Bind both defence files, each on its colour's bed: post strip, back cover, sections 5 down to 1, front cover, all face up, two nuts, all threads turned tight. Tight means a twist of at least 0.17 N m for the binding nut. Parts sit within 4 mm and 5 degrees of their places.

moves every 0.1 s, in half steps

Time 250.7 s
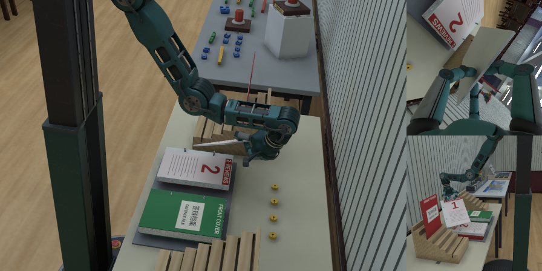C535 R550732578453550572482414548021t500496646i523513638m477513638e510683561

R469496554510420498500
R465498560510420498500
R462502568513422499500
R456506570513424501500
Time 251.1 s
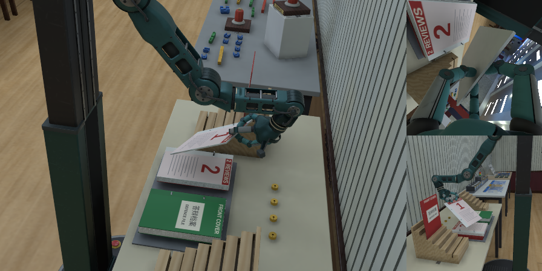C535 R542732590420546539460411523021t500497646i523513638m477513638e515681572

R452516565509434501500
R453526552505446502500
R468536529503470501500
R488538509
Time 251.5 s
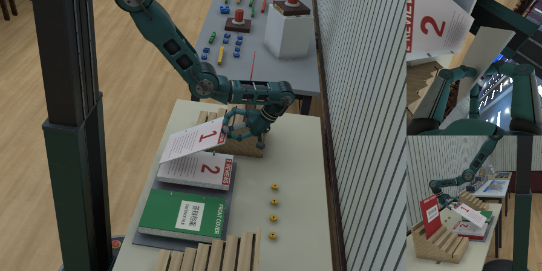C535 R534738599412545512455411506021t500497646i523513638m477513638e513682583

R499526498
hold
hold
R498500501501500502500
